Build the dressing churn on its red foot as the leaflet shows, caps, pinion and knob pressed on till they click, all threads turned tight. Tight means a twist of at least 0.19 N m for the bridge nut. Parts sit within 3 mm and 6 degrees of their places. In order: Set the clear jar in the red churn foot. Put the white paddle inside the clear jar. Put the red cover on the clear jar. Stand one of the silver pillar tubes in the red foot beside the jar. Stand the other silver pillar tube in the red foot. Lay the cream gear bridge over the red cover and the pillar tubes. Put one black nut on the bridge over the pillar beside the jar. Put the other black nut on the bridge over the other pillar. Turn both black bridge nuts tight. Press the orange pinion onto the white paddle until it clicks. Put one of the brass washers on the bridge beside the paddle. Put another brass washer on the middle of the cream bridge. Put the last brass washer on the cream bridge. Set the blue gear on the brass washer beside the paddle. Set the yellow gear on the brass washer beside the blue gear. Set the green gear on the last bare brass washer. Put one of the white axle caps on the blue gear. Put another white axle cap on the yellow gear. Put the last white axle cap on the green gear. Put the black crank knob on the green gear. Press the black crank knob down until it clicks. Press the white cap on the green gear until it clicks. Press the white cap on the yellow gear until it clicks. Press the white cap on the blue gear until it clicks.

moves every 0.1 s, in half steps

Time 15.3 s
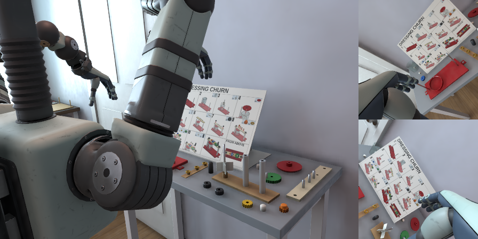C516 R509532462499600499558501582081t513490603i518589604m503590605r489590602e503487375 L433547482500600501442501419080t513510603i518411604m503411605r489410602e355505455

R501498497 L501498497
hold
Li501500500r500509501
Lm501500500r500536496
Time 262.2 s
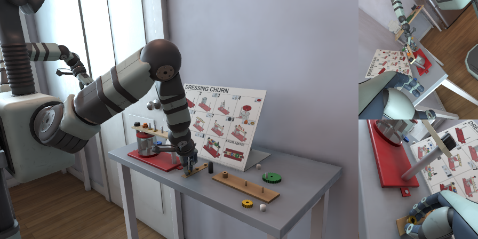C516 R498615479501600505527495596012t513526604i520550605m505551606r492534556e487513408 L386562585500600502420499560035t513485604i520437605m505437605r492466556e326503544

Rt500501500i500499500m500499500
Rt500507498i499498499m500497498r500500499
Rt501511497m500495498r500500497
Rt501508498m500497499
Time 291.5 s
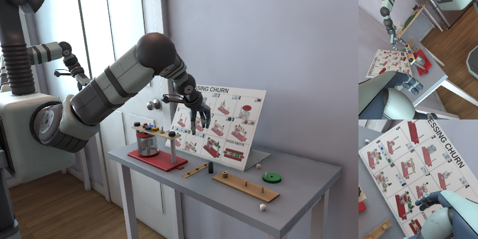C516 R515582490499600499555501583067t513499604i520579605m505579605r492534555e485510407 L384563584501600501419500559046t513490604i520432605m505431605r492466556e324512551

R602518440500486500500
R600518438500486500500
R600520438499486498500e515538483
R599520439499486498500
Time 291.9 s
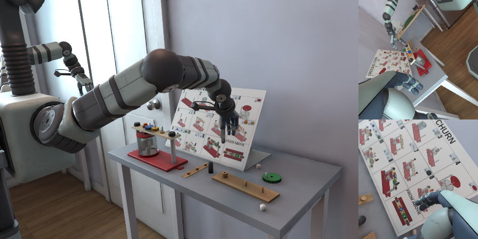C516 R537587478499600499546501589067t513499604i520579605m505579605r492534555e488518400 L384563584501600501419500559046t513490604i520432605m505431605r492466556e324512551

R598520442500486500500
R598524442502486499500
R592540444502486499500
R586554448499488498500
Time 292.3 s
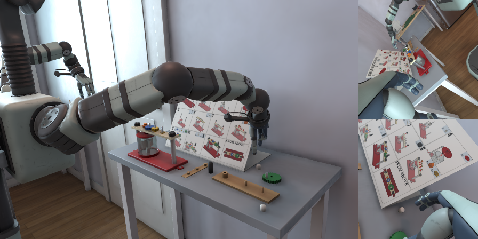C516 R558594466499600500536500593067t513499604i520579605m505579605r492534555e493525404 L384562584501600501419500559046t513490604i520432605m505431605r492466556e324512551

R567560460499492498500
R543560474502496499500
R522548486502498499500
R507534493
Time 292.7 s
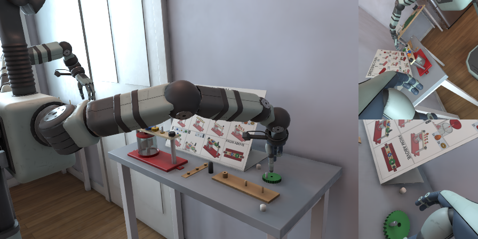C516 R567606461499600500533500594067t513499604i520579605m505579605r492534555e497536411 L384562584501600501419500559046t513490604i520432605m505431605r492466556e324512551

R501516497
hold
R497498499
hold
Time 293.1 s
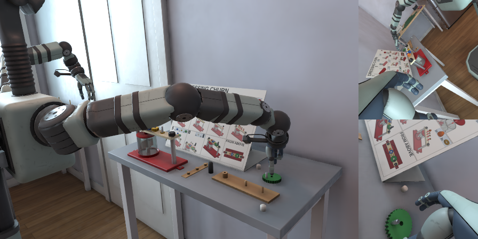C516 R567608461500600500533500594067t513499604i520579605m505579605r492534555e497538411 L384562584501600501419500559046t513490604i520432605m505431605r492466556e324512551

R497500499
R497508499
R496518501
R497526502
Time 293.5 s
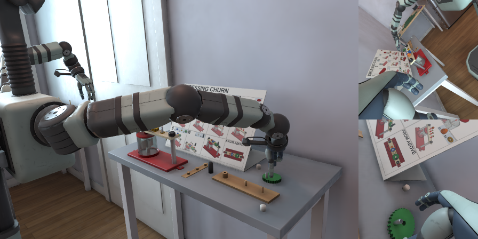C516 R567611461500600500533500594067t513499604i520579605m505579605r492534555e497539411 L384562584501600501419500559046t513490604i520432605m505431605r492466556e324512551

R498530501499500498500t500502500i499499500m500498500
R497528499i499500500m500499500
R497522499500500500500t500507501i499497500m500497500
R497514499t500502500i500499500m500499500
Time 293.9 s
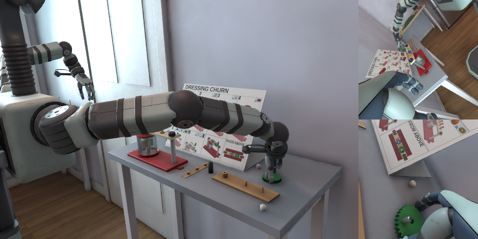C516 R567617461500600499533501594062t513503605i519578605m505577605r492534555e498542412 L384562584501600501419500559046t513490604i520432605m505431605r492466556e324512551

R497508499t500502500
Rt500507500i500497500m500496500r500500499
Rt500515500i500493501m500493500r500500497
Rt500514499i500493500m500492499
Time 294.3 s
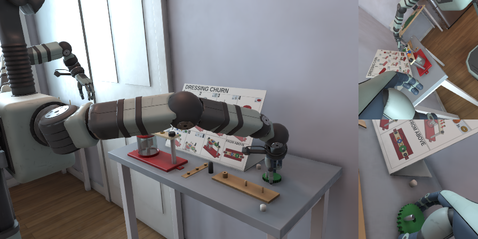C516 R567617461500600499533500594052t513509605i520574606m505573605r492534553e498543413 L384562584501600501419500559046t513490604i520432605m505431605r492466556e324512551

Rt501516498i500491500m500491499
R499500498r500500498
Rt501516498i499491500m500490499r500500498
Rm500489499r500500498
Ri499490499r500500498
Rt500517497r500500498
